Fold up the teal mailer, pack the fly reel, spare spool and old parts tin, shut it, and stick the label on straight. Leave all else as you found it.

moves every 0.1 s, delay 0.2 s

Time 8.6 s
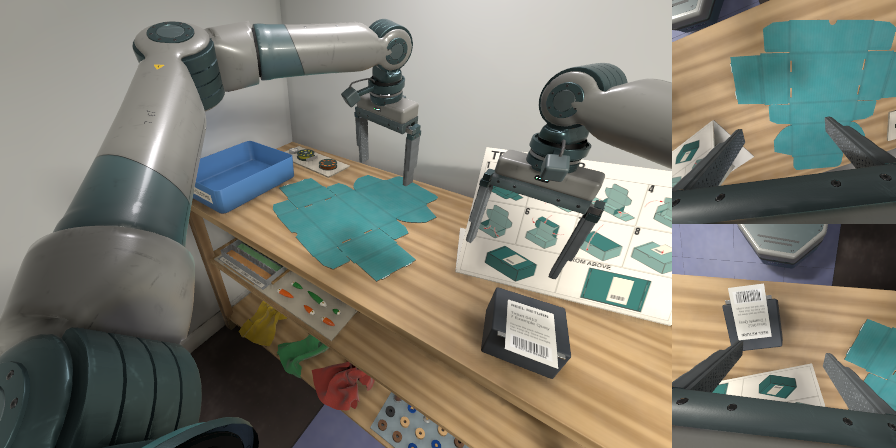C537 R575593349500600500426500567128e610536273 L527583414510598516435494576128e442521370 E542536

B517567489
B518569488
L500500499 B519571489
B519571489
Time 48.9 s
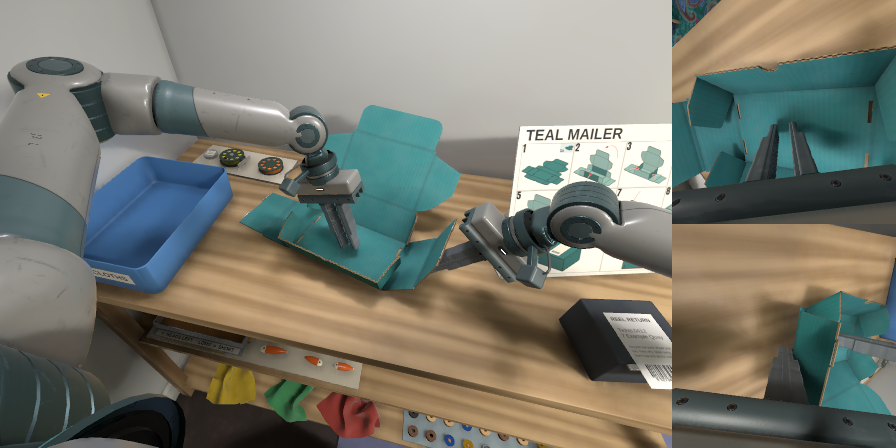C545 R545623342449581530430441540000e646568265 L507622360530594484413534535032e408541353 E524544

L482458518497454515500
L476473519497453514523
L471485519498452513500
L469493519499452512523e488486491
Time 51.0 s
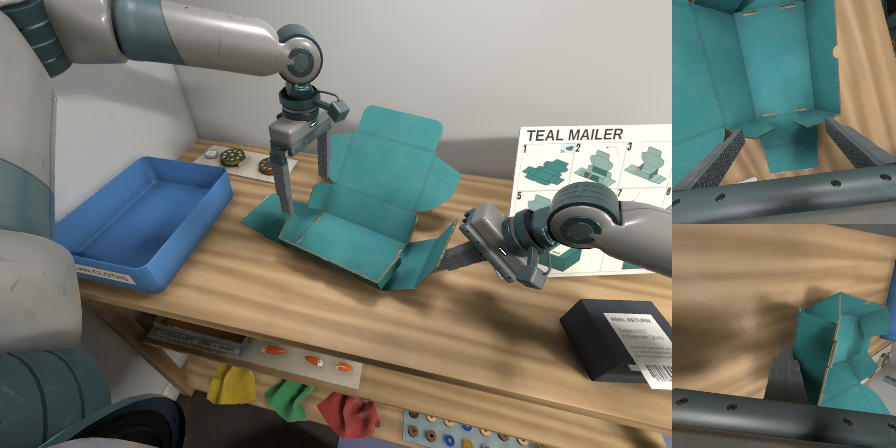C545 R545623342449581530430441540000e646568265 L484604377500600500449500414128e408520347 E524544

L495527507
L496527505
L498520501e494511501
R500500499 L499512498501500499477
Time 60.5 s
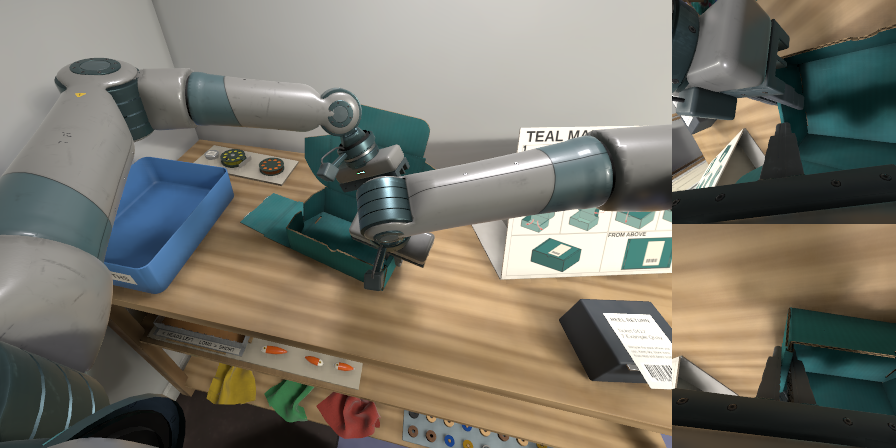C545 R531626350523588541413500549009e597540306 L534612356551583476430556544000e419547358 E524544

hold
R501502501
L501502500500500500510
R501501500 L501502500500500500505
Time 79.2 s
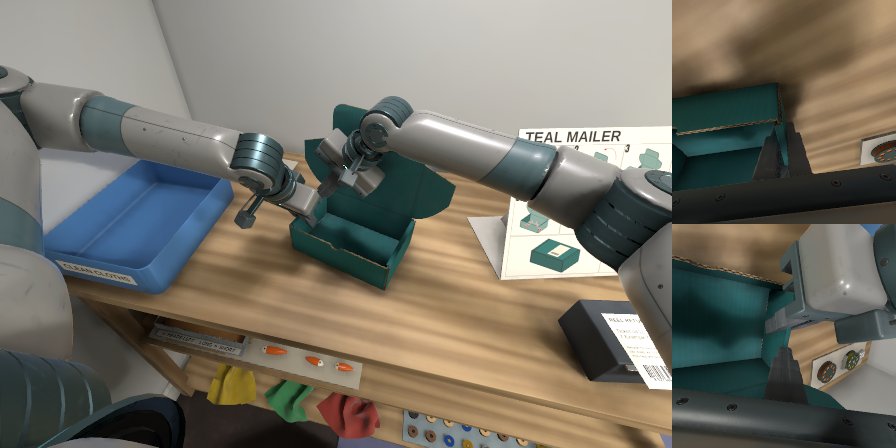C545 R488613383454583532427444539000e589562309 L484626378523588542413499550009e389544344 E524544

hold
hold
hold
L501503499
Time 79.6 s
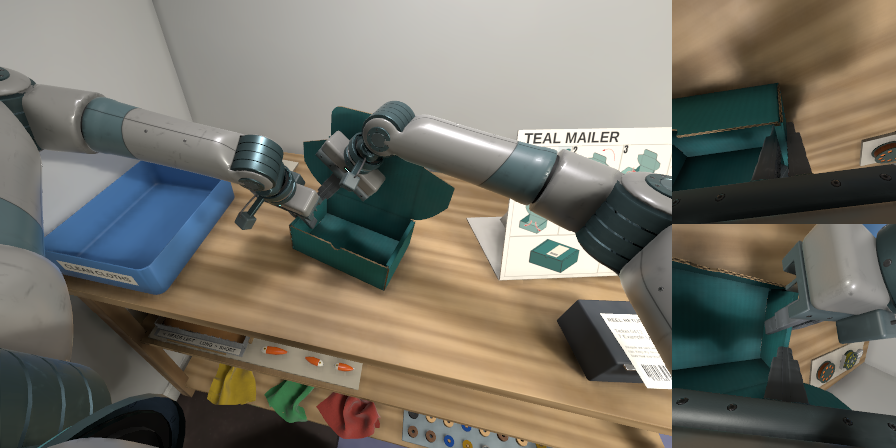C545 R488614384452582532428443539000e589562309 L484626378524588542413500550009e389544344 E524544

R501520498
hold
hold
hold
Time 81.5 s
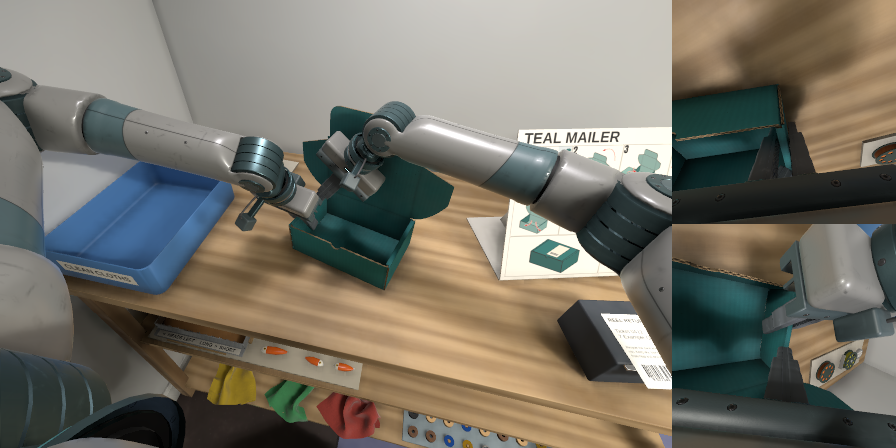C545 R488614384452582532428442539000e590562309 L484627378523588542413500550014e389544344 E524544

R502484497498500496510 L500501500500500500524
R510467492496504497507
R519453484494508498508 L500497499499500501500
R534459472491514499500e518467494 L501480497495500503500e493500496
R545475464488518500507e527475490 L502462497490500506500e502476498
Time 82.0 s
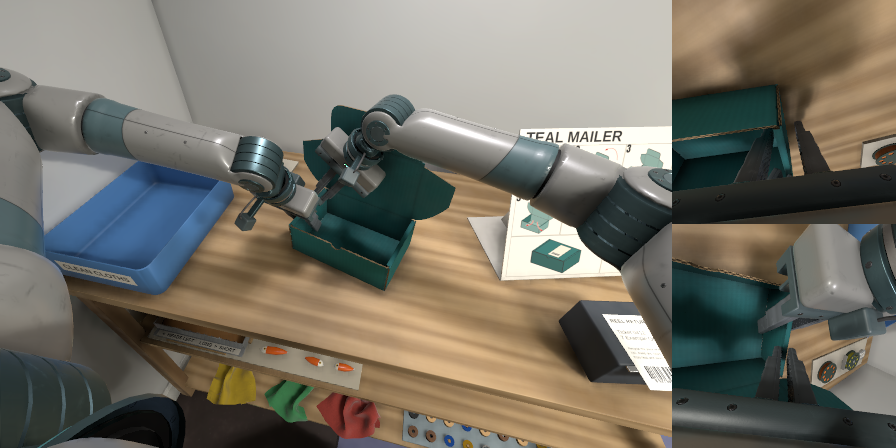C545 R489609382455584531427445542005e591556307 L484627377523588541413500550038e389544342 E524544

R551490461486520501500e532483487 L502446498486500508500e508465499
R553496460485521501506 L505440497483500508483e513458500
R553498459485521501500 L523447490475502503500e521469506
R553498458484522500506 L545460482468504495466e529484513
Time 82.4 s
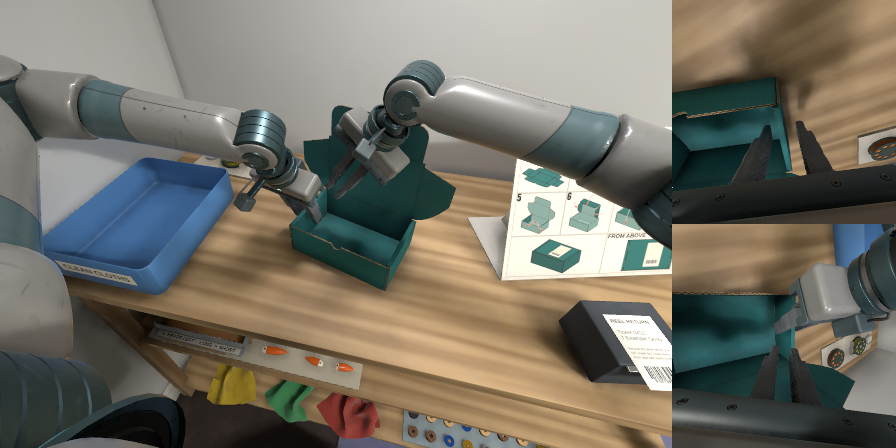C545 R500600374460587529435451558017e600550305 L484618377519592534413500550038e391538343 E524544

R553499459485522501500 L569477474463505486500e535503520
R553499460485522502508 L585490468464505479500e537520523
R552500463487523504500 L591500464472504478500e535527522
R550499465490523506507 L590505461481503479500e535529520
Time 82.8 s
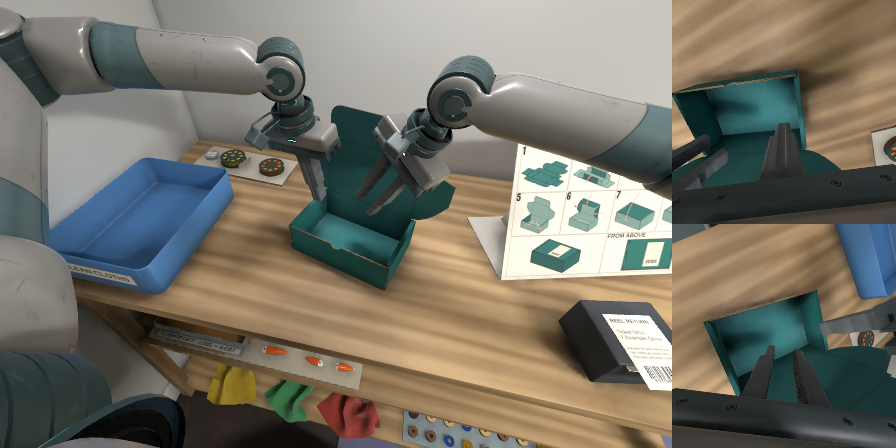C545 R518599360465591523454462580037e617546295 L497604372523597500416520550000e404531349 E524544

R548499468492524507500 L585512460489502482500e532527517
R547499469494524508508 L577519462494501484500e529526514
R546499471495524508500 L555525472497500489500
R546499473495524509507 L531527483
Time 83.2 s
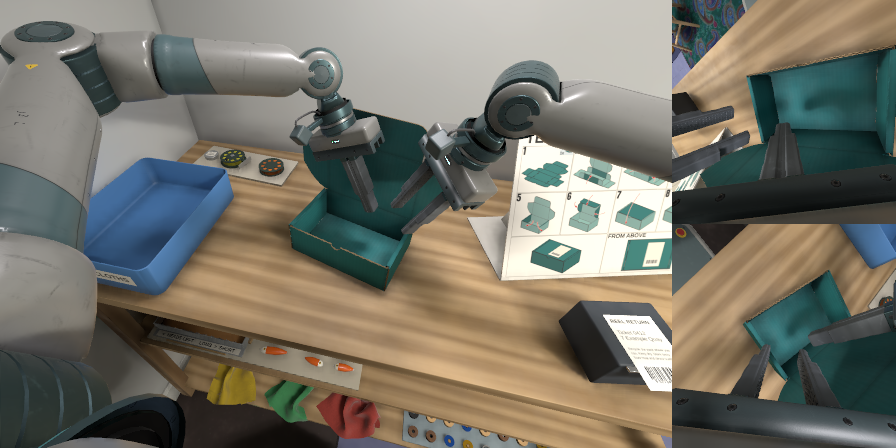C545 R533599349465591522478469593052e631547284 L524605361542588479425547546000e417537355 E524544

R544499476495524509500 L512525492
R542500481494524510504 L503521496
R537501492493523510500 L501518498500500499500
R532502505492522512503 L500517499
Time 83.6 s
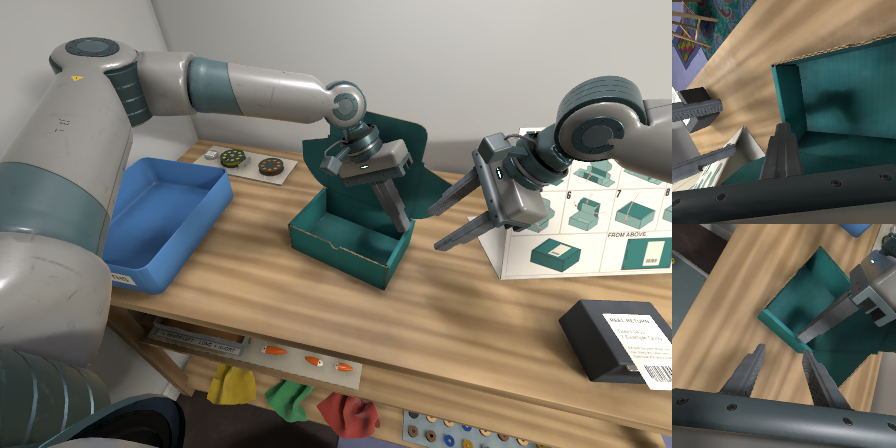C545 R547598342463589527506473596063e643549270 L534612356549584477428554545000e421542357 E524544

R526503519491521513500 L500520499
R521504529490520514504e497510505 L500523499
R519504535489519514500e493509512
R516504536489518514500e490508515
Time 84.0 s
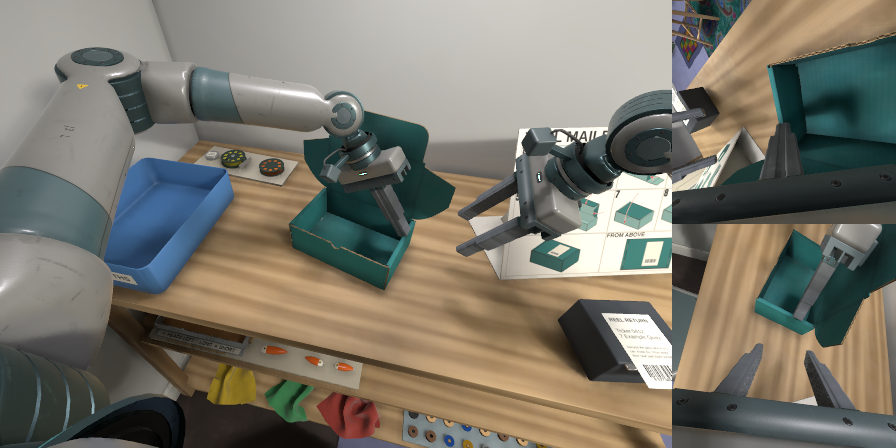C545 R557598344459586529531484593070e648553265 L535613357551583477430556544000e420544358 E524544

R513504527492513510500
R508503516
R504502507499503503500
L500522499
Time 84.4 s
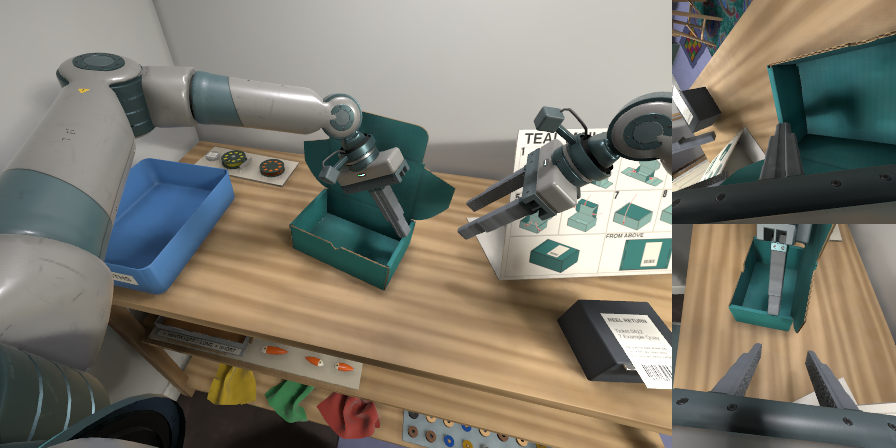C545 R562599354452583527549499587070e647556267 L535614357552582476431557544000e420545358 E524544

hold
hold
hold
hold
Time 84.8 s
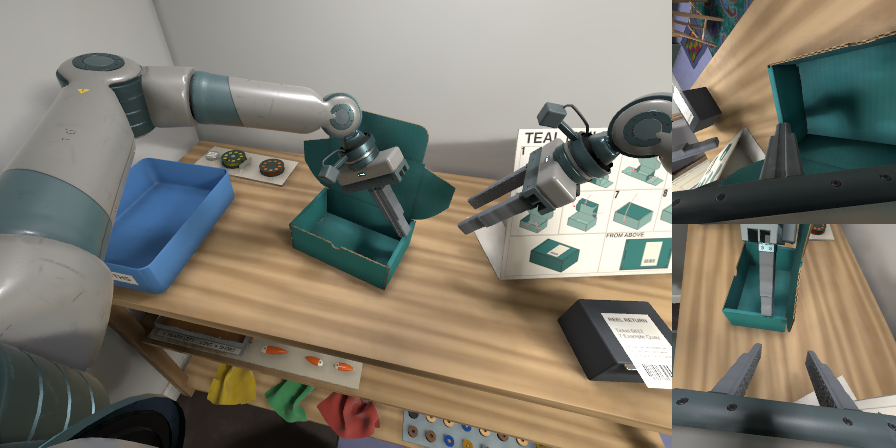C545 R562599355451583528550500587070e647556267 L535614357552582475431557544000e420545358 E524544

R501501501
hold
R501501502
hold
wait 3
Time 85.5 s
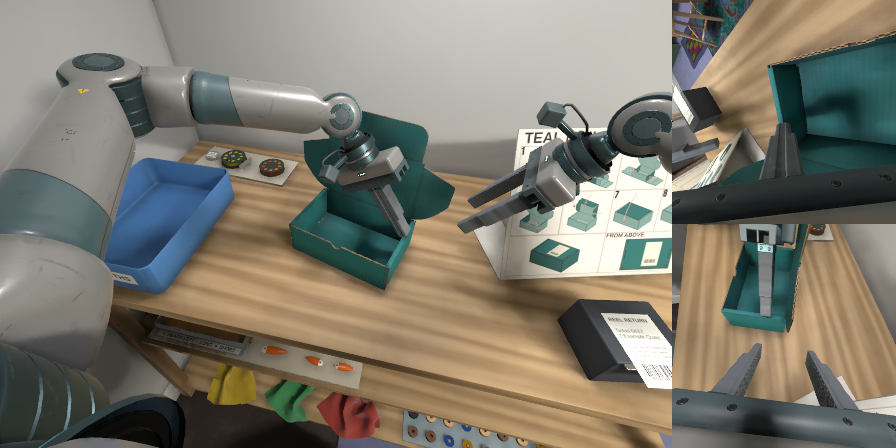C545 R562599355451583528550500587070e646556267 L535614357552582475431557544000e420545358 E524544

L500504498
R501502500 L498486498503500504510
L488469502503500505507e487480494
L474456507503500505508e478474490
L455459514503500506500e463477485
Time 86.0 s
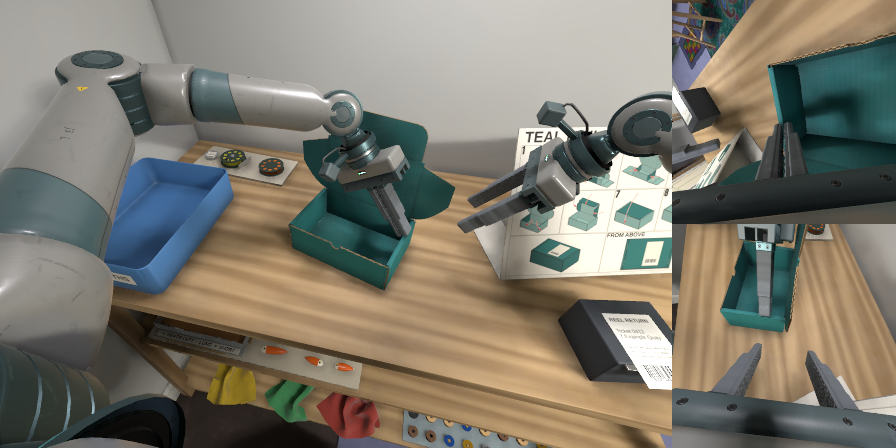C545 R562599355451583528550500587070e646556266 L534611356549584476429555544004e420542357 E524544

L440475521503500508508e457487483
L432489527503500509500e455496482
L428495530502500510508e455500481
L426497529502499510500e456501480
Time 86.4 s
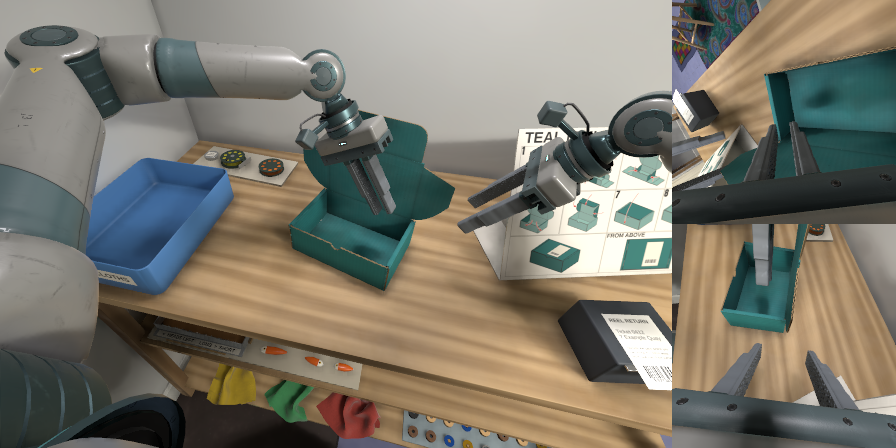C545 R562599355451583528550500587070e646556266 L518601363544588479425548546020e409536353 E524544

L426496529502497510514e459501480
L429497527502492512500e464500481
L434499525501487513513e469498482
L441500522501482514500
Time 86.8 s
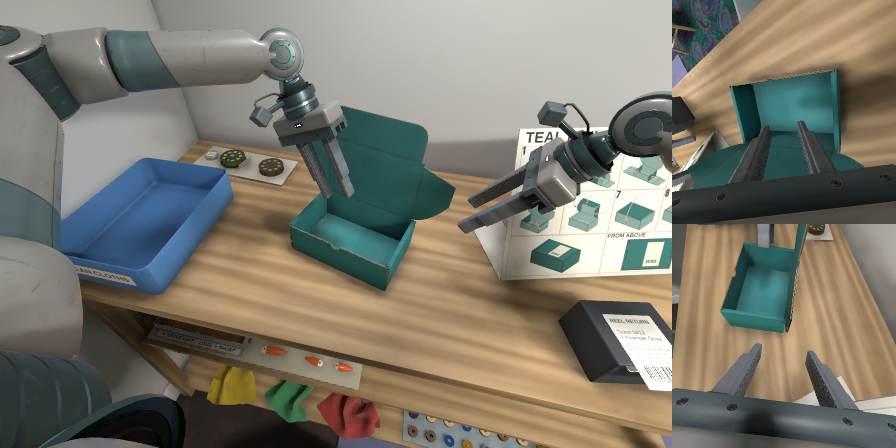C545 R562599355451583528550500587070e646556266 L495600372535592482420539545042e397535347 E524544

L447500520500479514512
L451500517500477514500
L454500516500476513513
L454501516501476513500
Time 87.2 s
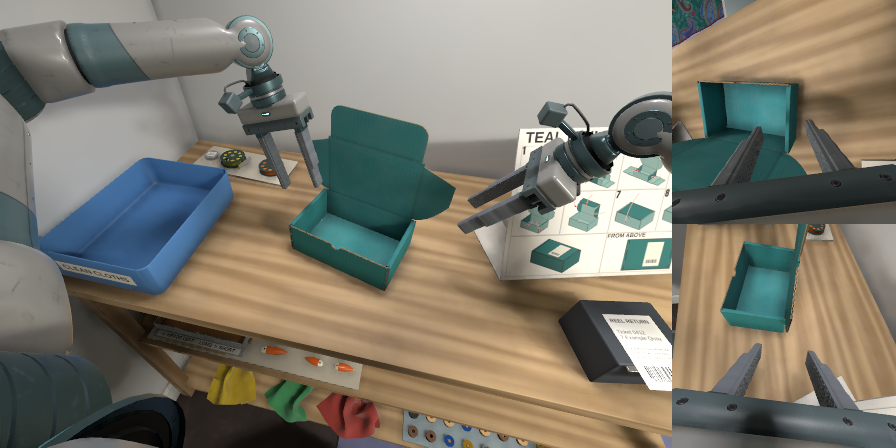C545 R562599355451583528550500587070e646556266 L480599378526596488409528530067e392534343 E524544

L457501515501477513500e488498491
L468500511500483510500e491498493
L482500505
hold
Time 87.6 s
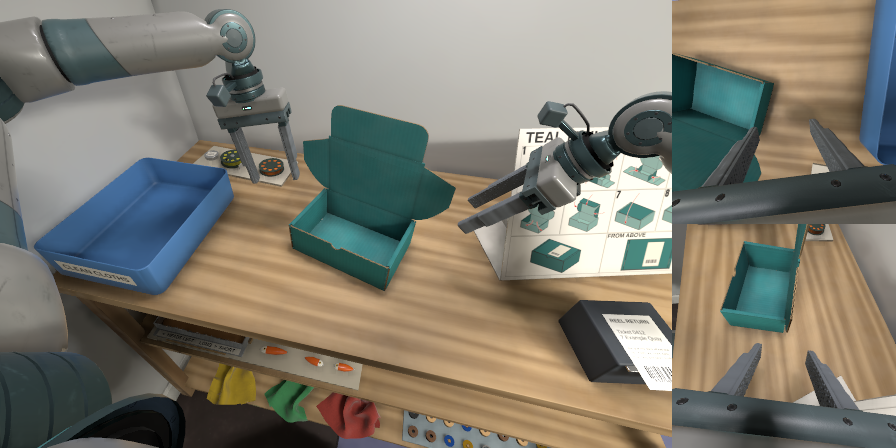C545 R562599355451583528550500587070e647556266 L464599384514599493401514503080e387532339 E524544

hold
hold
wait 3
L502500497
hold
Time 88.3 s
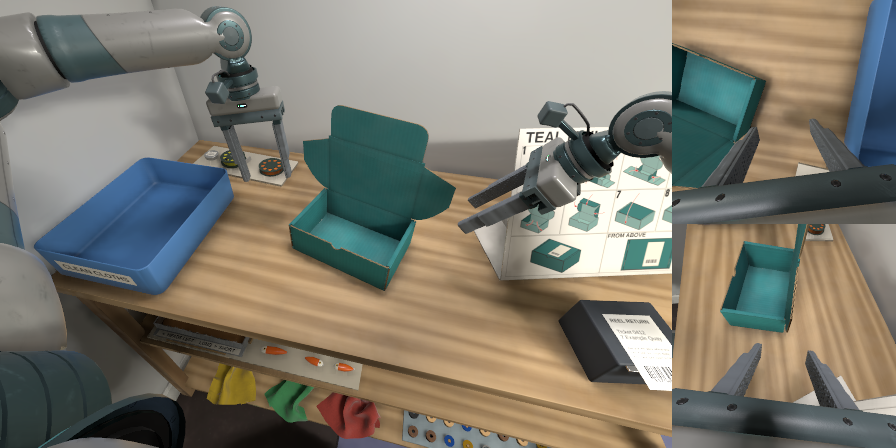C545 R562599355451583528550500587070e646556266 L462599385512599493401512500080e387531339 E524544

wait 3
L500500498
R499501500 L498500498 B499500498
R497501502500499500500 L495500498501499500500 B499501496
R494500503500498500500 L492500498 B499501493
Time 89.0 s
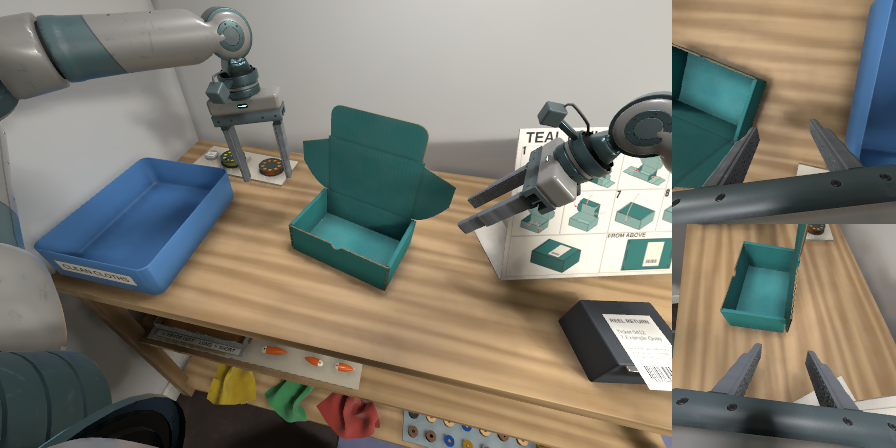C545 R562599355451583528550500587070e646556266 L463599384512599493401512500080e387531339 E524544

R492500505 L489500498500498500500 B498501491
R489500507500497500500 L487500498500497500500 B497501488
R487500508500497500500 L485499496500496500500 B497502486
R485500510500496500500 L482499495500496500500 B497502484
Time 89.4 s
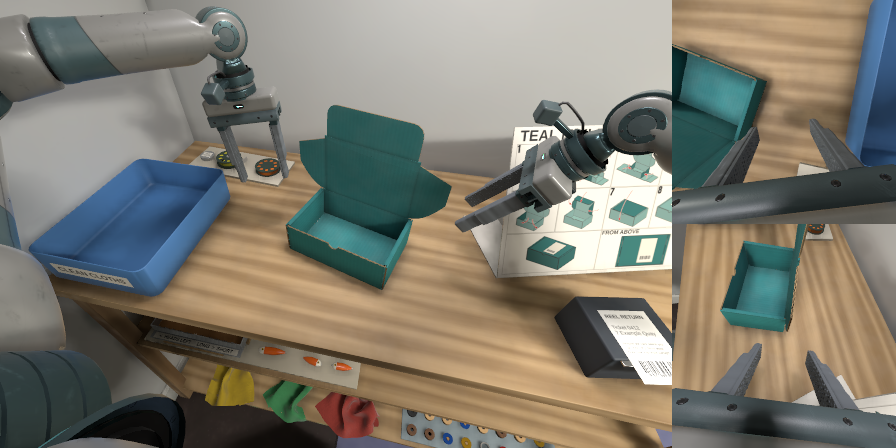C545 R560599356451583527549500587070e645556268 L460599384512599494401512499080e384532338 E524544

R482501512500495500500 L479500495500496500500 B497502483
R481501512500495500500 L476501495500495500500 B496503481
R479501513501495500500 L475500494500495500500 B496503479
R477500513501495500500 L472501493500494500500 B495503477
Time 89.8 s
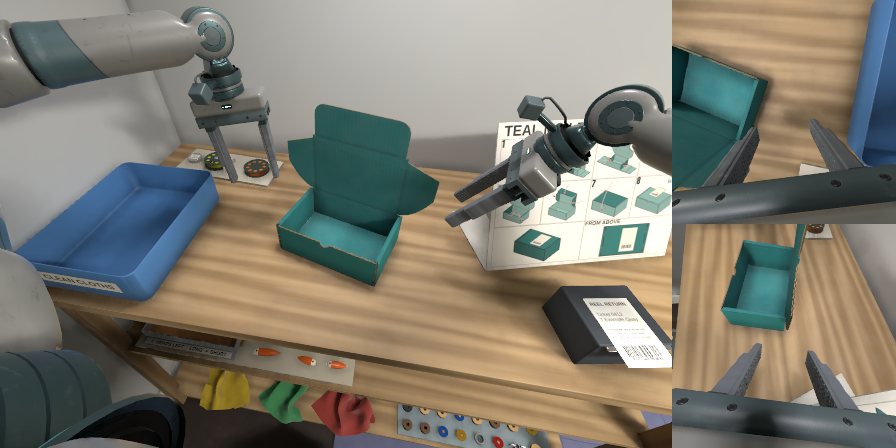C545 R555599360450583524545501589070e640556273 L454599383513599494401512494080e380534335 E524544

R475500514501494500500 L472500492500494500500 B495503477
R474501514500494500500 L471500492500494501500 B495503476
R472500514500493500500 L470500491500494500500 B495503476
R472501514500493500500e466496531 L469500491500493501500 B495503475
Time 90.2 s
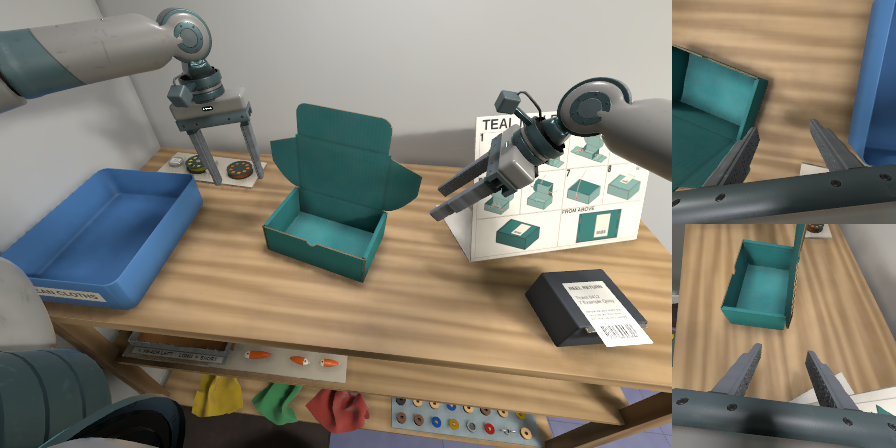C545 R548599364448583522539500592070e634557280 L445599382513599495402512488080e373537330 E524544

R472500514500493500500 L469500490500493500500 B495504475
R471500513501494500500 L469500489500493500500 B495504475
R471500513501494500500 L470500488500493500500 B495503475
R471501512501494500500 L470500488500494500500 B495503475
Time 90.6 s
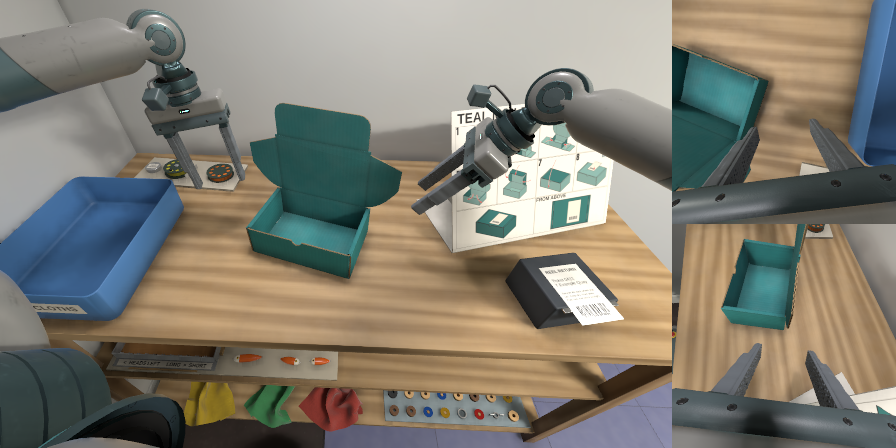C545 R539599369447583517532501595070e626556287 L436599379513599496403512481080e367541323 E524544

R473500511500494500500 L472500488500494501500 B495503476
R474501510500494500500 L473500488500494501500 B495503478
R474500509500494500500 L474501488500494500500 B495503479
R476500508501495500500 L477500488500495500500 B496503480
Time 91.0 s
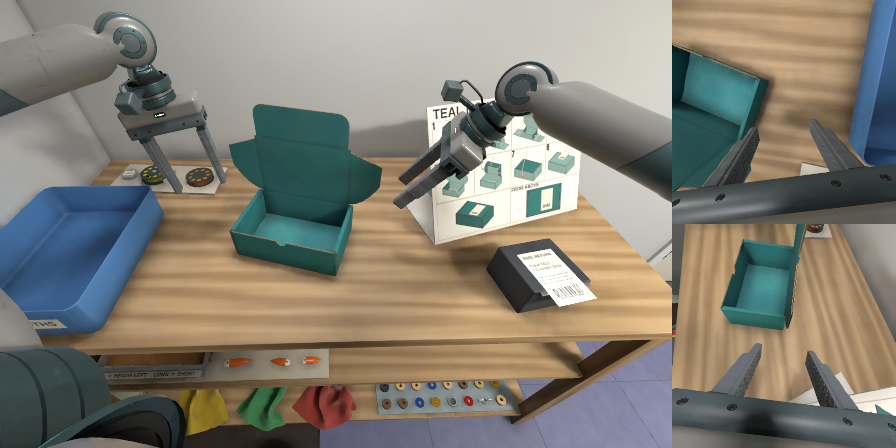C545 R530600373446583514526500597070e618556294 L426599376513599497404512474080e361545316 E524544

R477500507501495500500 L478500489500495500500 B496502482
R479501506500496500500 L481500490500496500500 B497502484
R482501505500496500500 L483500491500496500500 B497502486
R484500503500497500500 L485500491500497500500 B498502487
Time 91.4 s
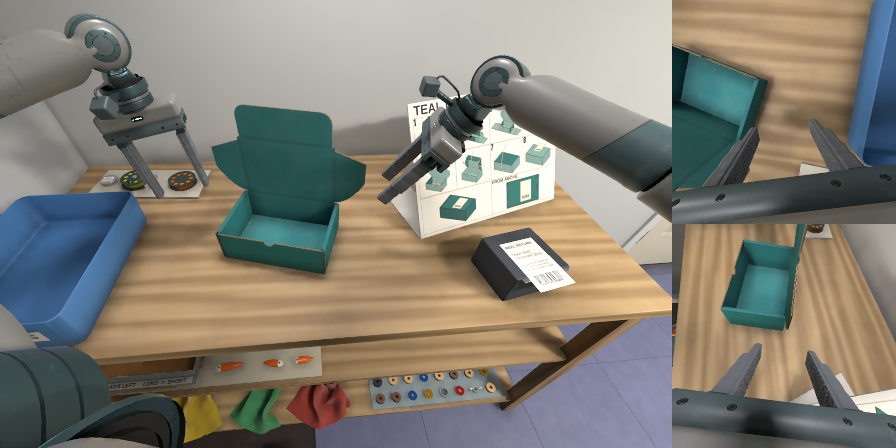C545 R523600376445583511520500598070e611557299 L419600373514599498406512469080e357549310 E524544

R487500503500497500500 L488500492500497500500 B498501490
R490500502 L491499493 B498501492
R494500501 L494499495500498501500 B499500495
R496500500501499500500
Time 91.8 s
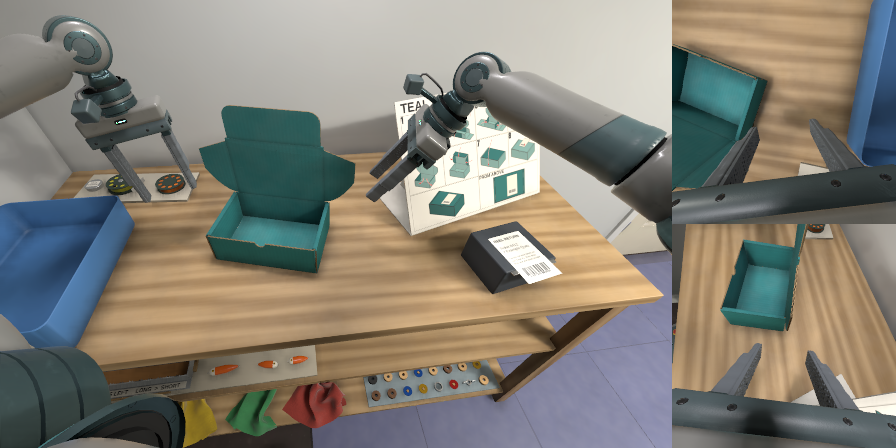C545 R518600378445583509516501599070e606556302 L414600371514599499407513465080e355551306 E524544

R498501499
R500501499 L500501498
hold
hold
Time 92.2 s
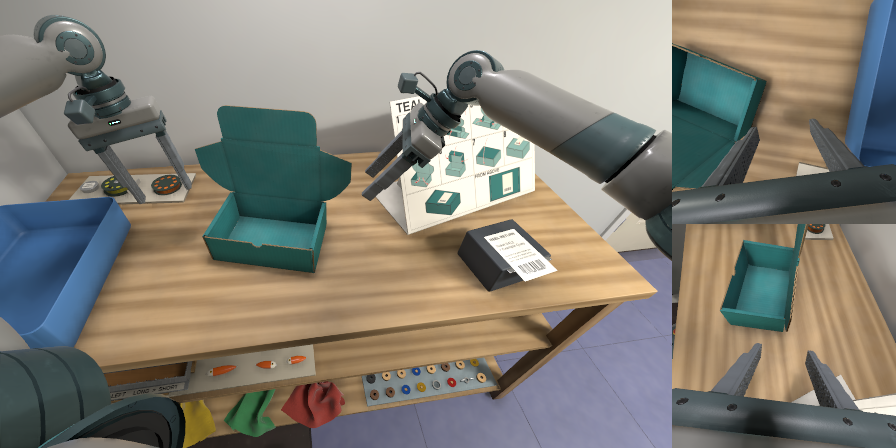C545 R516600378445583508515500599070e605557302 L413599370513599499407512464080e354551305 E524544

hold
hold
L481505514500491501510
L462510530499483502516
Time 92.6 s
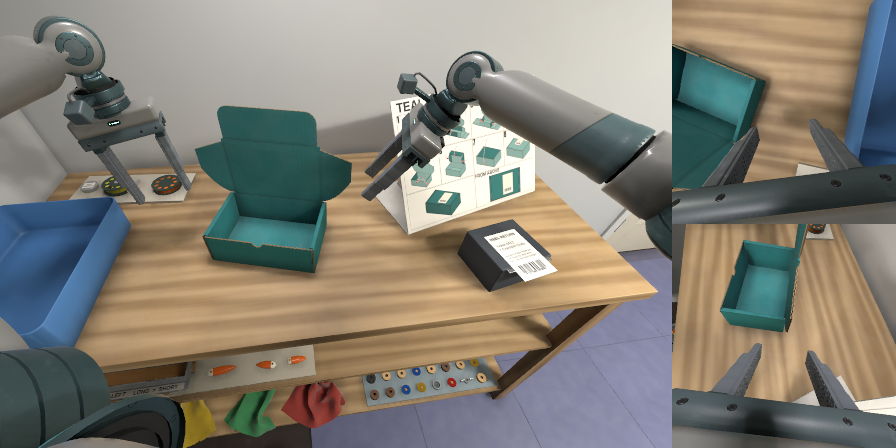C545 R516600378445583509515500599070e605557302 L413600370513599499407512464080e354551305 E524544

L450513549499475503500
L451513561498472503500
L462509571499470504500
L472506577499470504500
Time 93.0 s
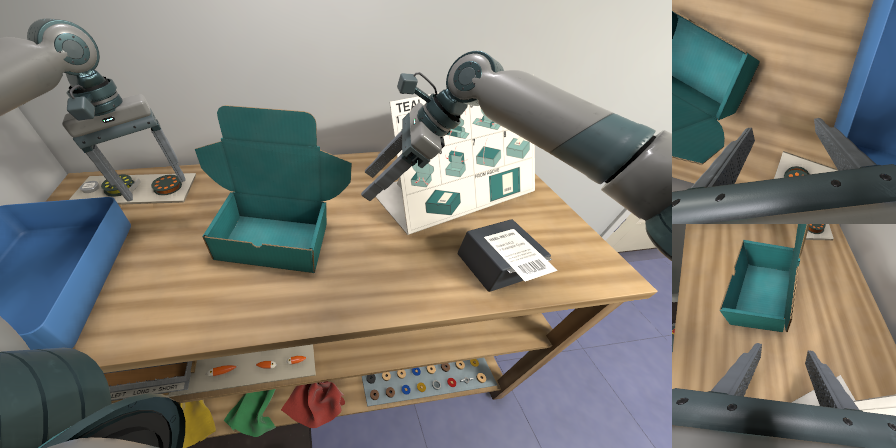C545 R516600378445583509515500599070e605557303 L402602380512599500415510449096e354552306 E524544

L478503580500470505500e544475557
L477503578500469505500e550477558
R500500498 L463505565500466505500e546485550
L447508547500464505500e538493539
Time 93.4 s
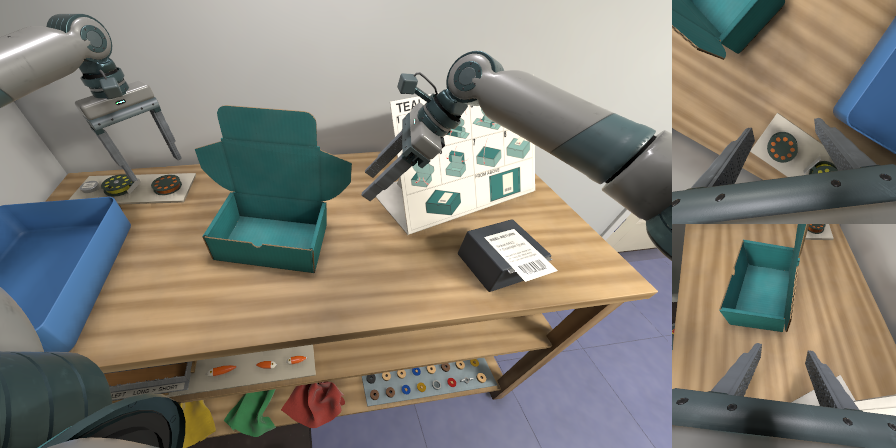C545 R516600378445583509515500599070e605557302 L392605406508600500438505422096e367543323 E524544

L432511522500465505500
L423513502500467505500
L420514487499470504500
L423514481499473504500
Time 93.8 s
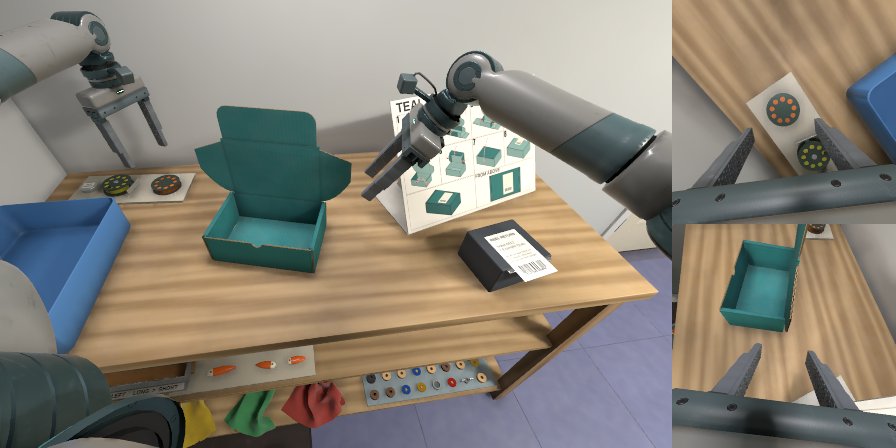C545 R516600378445583509515500599070e605556302 L374608418503600500470501405096e374542330 E524544

L444510483499480503500
hold
hold
L498500496
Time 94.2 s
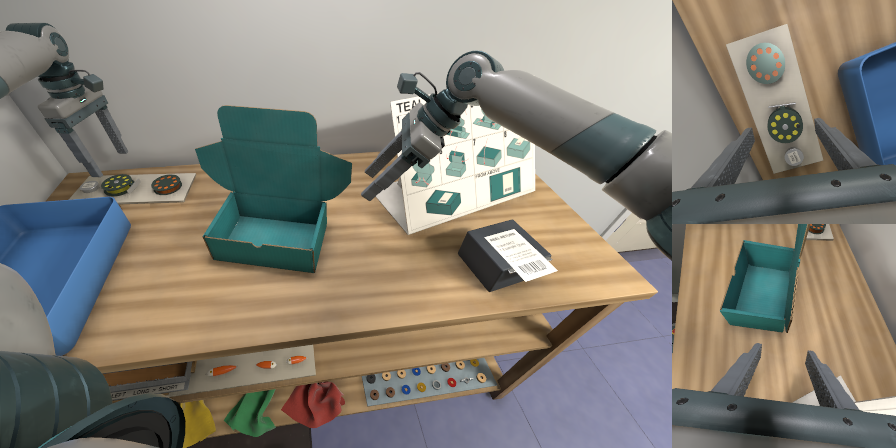C545 R516600378445583509515500599070e605556302 L355612414501600499493499400096e372544329 E524544

hold
hold
hold
L502513497500501500500
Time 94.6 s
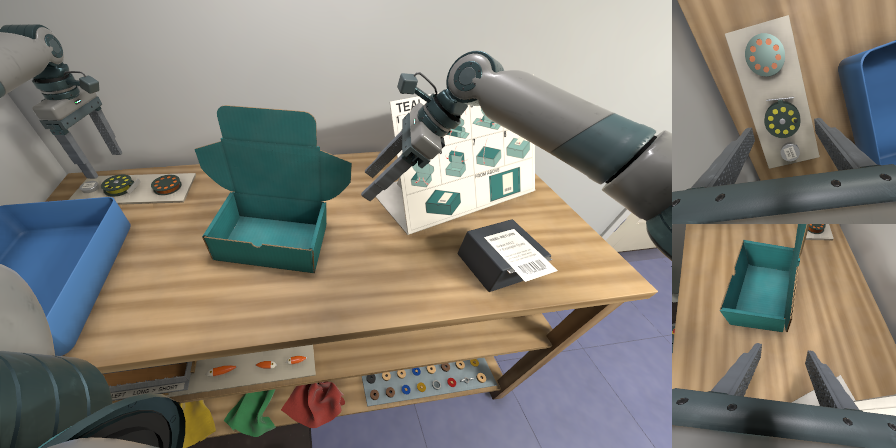C545 R516600378445583509515500599070e605557302 L353612414500600499495499400096e372544329 E524544

L502526498
L502537499500502500500
L502541499501502500500
L502539498
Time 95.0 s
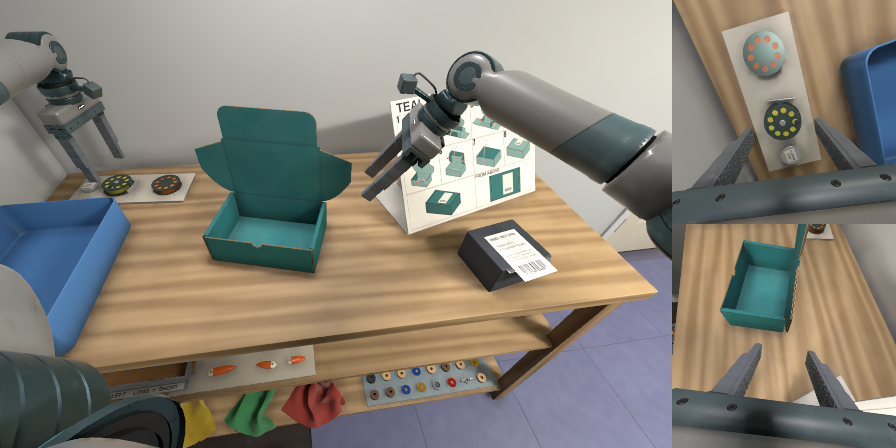C545 R516600378445583509515500599070e605557302 L353618414500600499494499400096e372547329 E524544

L502533497
L502523496
L502513496
hold
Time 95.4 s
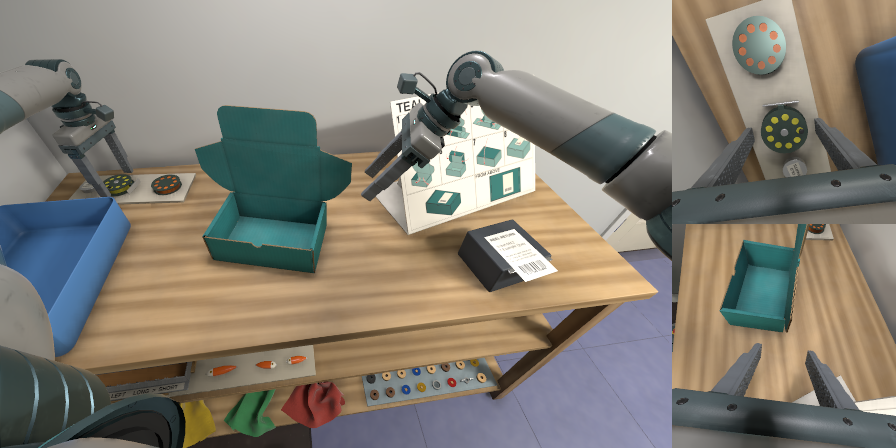C545 R516600378445583509515500599070e605557302 L353629415500600500493500400096e373551330 E524544

hold
hold
L502499496500500500493
hold
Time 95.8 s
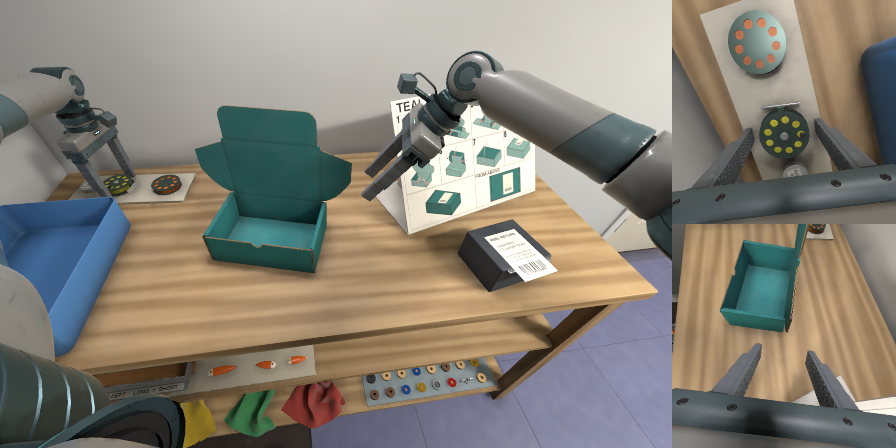C545 R516600378445583509515500599070e605557302 L353631415500600500493500400096e372552330 E524544

L502499496500500500493
hold
L502499496500500500493
hold
